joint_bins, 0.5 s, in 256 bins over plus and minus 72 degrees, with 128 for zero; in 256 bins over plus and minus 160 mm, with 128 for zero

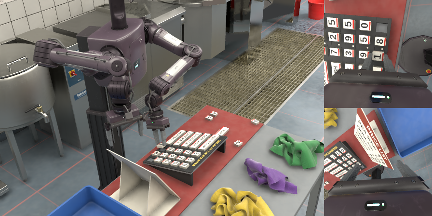R joints 31 127 -29 117 -82 31 -37, 289 -502 318, 0 0 -100, -68 -73 0, 110. L joints 72 -8 -102 98 -66 -37 79, 298 -191 65, 23 -31 -92, -90 28 -32, 33. Torso joints 781. Base. Camera 852 -1497 1145, -32 78 -53, 94 35 -6

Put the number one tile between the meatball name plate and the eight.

128 128 128 128 128 128 128 255 127 128 127 126 130 128 126 56 128 128 128 128
